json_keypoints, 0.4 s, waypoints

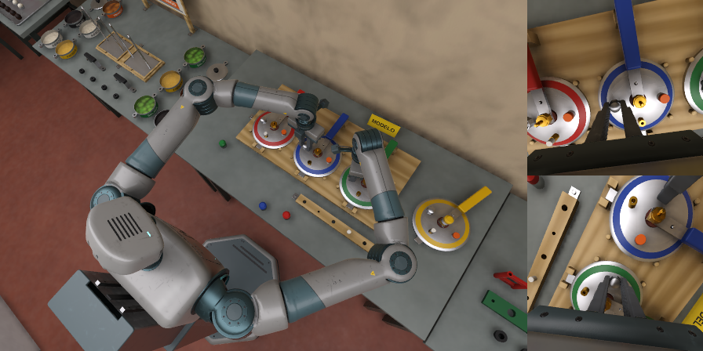R 667 -249 901, 0 0 -100, 94 35 0, 26. L 668 -35 900, 0 0 -100, -5 -100 0, 25. Base. Camera 216 -345 1961, 22 32 -92, 61 -78 -12
{"right": {"points": [667.4, -249.3, 1020.8, 645.7, -256.8, 900.8, 688.7, -240.7, 900.8]}, "left": {"points": [667.6, -34.0, 1020.5, 666.5, -57.0, 900.6, 668.9, -12.1, 900.4]}, "base": [0.0, 0.0, 0.000]}

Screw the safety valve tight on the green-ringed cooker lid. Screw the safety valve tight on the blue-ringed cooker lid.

{"right": {"points": [667.1, -250.0, 1021.4, 657.2, -252.9, 901.4, 676.1, -246.0, 901.4]}, "left": {"points": [667.3, -34.0, 1022.5, 666.0, -64.4, 902.6, 668.7, -4.5, 902.4]}}
